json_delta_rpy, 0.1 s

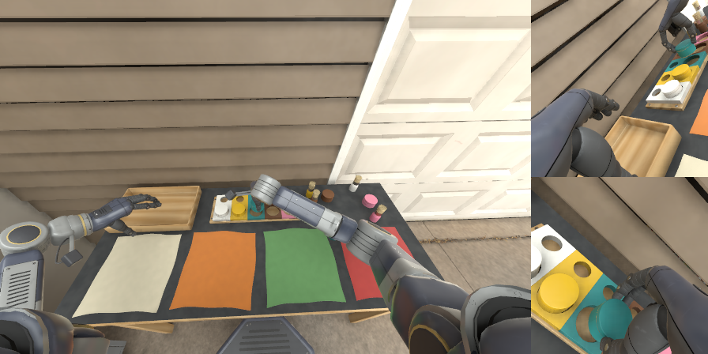R 541 14 88, 0 0 -100, 99 13 0, 47, tips 15 15 124, 24 77 126, 6 77 125, -10 42 56, -22 41 51. L 442 387 152, 32 -27 -91, -69 58 -42, 96, tips 15 12 123, 21 -106 124, 4 -106 125, -13 -107 122, -28 -104 102. Base. Camera 114 -1 673, 70 -3 -72, -4 -100 0

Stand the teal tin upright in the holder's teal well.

{"right": {"position": {"x": 0.2, "y": 1.4, "z": -6.0}, "grip": 0.33}}
